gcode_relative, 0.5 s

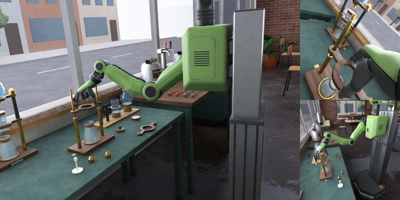R 673 -9 223, 0 1 -100, 92 38 0, 83, tips 15 -2 125, 23 97 127, 6 95 126, -10 43 56. Base. Camera -164 1001 595, 41 -87 -28, -91 -40 -7

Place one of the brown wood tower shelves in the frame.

G91 G1 X0.5 Y-0.3 Z-21.4 A0.0 B0.0 C0.0 S68.8
